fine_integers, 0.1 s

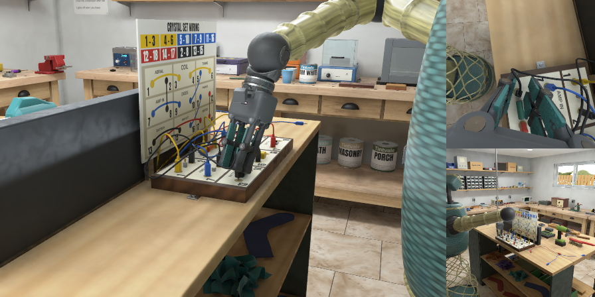R 529 -7 953, 6 37 -93, 99 -16 0, 24. Base. Camera 52 684 1219, 57 -77 -27, -80 -60 2
52879,-652,95255,-21756,-18517,-4238,2406,0,0,0

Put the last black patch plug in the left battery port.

52868,-458,95269,-21754,-18515,-4238,2409,-1,0,0
